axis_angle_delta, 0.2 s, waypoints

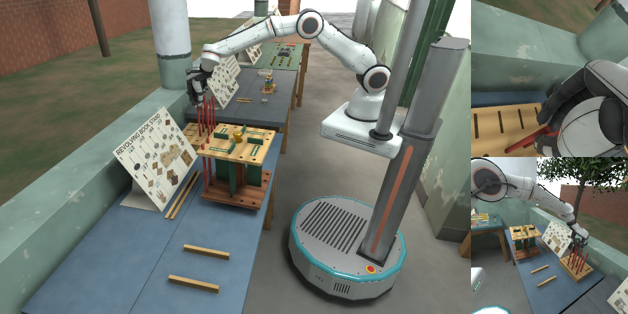R 767 368 243, 0 -1 -100, 97 -26 0, 14, tips 22 48 177, 34 85 178, 9 84 178, -14 57 94, -30 55 84. Base. Camera -262 1303 816, 54 -64 -55, -77 -63 -1

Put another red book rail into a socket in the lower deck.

position: 0.0 0.0 0.0; gripper: 0.6; thumb: 0.0 0.6 0.0; index: 0.0 -0.5 0.0; middle: 0.0 -0.6 0.0; ring: 0.0 0.0 0.0; little: 0.0 0.0 0.0
base: 0.0 0.0 0.0
